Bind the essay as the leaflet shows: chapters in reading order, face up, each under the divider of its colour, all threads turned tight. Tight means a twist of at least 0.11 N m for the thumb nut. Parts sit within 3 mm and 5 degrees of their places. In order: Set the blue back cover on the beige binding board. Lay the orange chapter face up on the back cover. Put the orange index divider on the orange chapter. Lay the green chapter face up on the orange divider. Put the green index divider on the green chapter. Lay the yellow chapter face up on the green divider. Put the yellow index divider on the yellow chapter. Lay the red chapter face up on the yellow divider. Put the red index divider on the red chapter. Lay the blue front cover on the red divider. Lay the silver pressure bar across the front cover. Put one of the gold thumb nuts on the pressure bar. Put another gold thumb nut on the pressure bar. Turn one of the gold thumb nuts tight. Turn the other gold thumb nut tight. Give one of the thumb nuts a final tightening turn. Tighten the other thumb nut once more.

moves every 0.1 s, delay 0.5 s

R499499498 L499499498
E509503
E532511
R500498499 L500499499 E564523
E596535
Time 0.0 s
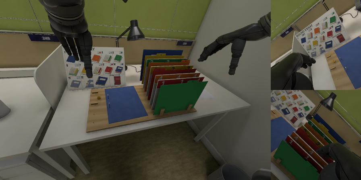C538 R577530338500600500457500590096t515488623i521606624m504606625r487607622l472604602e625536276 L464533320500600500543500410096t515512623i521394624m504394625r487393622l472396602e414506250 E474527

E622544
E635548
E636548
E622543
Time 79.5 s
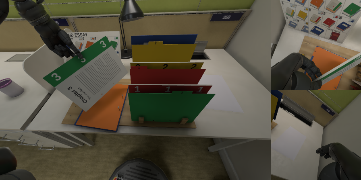C550 R631527274500600500521500598096t515488623i521606624m504606625r487607622l472604602e628528190 L438552339567569473553430451001t515462624i524446625m506446623r490457556l478458551e377537281 E513540

L495533494493493485500
L496540497495497485500
L497541499497499485500
L497537500498500487500
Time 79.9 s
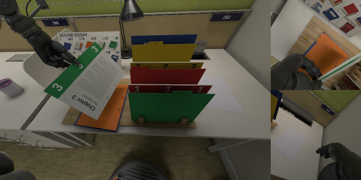C550 R631527274500600500521500598096t515488623i521606624m504606625r487607622l472604602e628528190 L435557332586548483546412486001t515461624i524446625m506445624r490457556l478458551e371542273 E513540

L498529501499500490500
L499516500500500494500
L500505499
hold
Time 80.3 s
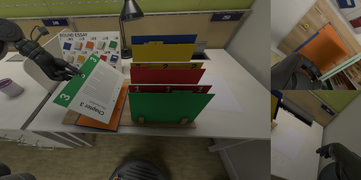C550 R631527274500600500521500598096t515488623i521606624m504606625r487607622l472604602e629528190 L434571331594530486529404496001t515462624i524446625m506445624r490457556l478458551e367548264 E513540

hold
hold
hold
L501498500499500499500
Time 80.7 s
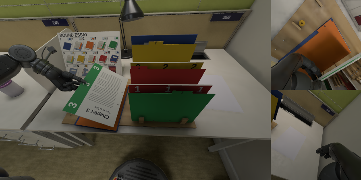C550 R631527274500600500521500598096t515488623i521606624m504606625r487607622l472604602e629528190 L434581331597517486517402497001t515462624i524446625m506445624r490457556l478458551e366550261 E513540

L502498500
hold
L501499500
hold
hold
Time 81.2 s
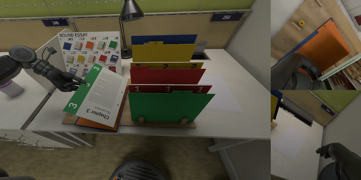C550 R631527274500600500521500598096t515488623i521606624m504606625r487607622l472604602e629528190 L434581331597517486517402497001t515462624i524446625m506445624r490457556l478458551e366550262 E513540

L499503499499500498500
L497508499499499497500
L496511499498498496500
L496512499498498496500
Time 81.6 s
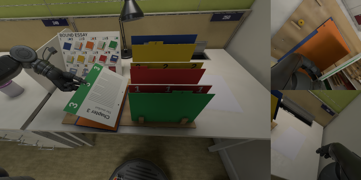C550 R631527274500600500521500598096t515488623i521606624m504606625r487607622l472604602e629528190 L434581331597517486517402498001t515462624i524446625m506445624r490457556l478458551e366550262 E513540

L496511499498499496500
L496510500498499497500
L498507500
L499505500499500500500t503479490
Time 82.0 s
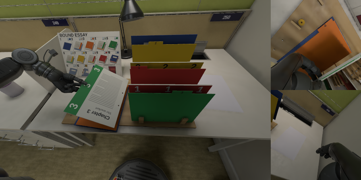C550 R631527274500600500521500598096t515488623i521606624m504606625r487607622l472604602e629528190 L433584331598514487514401499001t515462624i524446625m506445624r490457556l478458551e366550261 E513540

L499502500499502500500
L500500500499504500500
L501499500498504500500
L500498500498504500500
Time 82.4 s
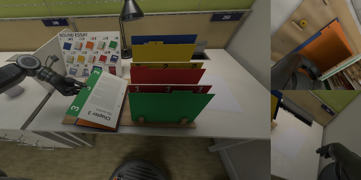C550 R631527274500600500521500598096t515488623i521606624m504606625r487607622l472604602e629528190 L432588331599510488511401502001t515462624i524446625m506445624r490457556l478458551e366551261 E513540

hold
L500498500500500500500
L499498500501497500500
L499498499502495499500
